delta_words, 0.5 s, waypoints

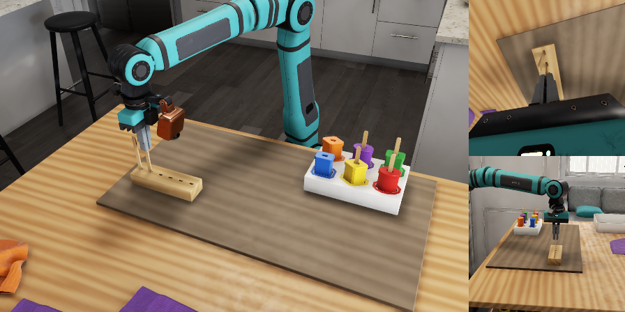R -254 646 948, 0 100 0, 44 0 90, 2. Camera 1652, -2 59 81, 100 4 0

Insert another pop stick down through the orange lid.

R right 2 up 24 tipaway 0 close 2
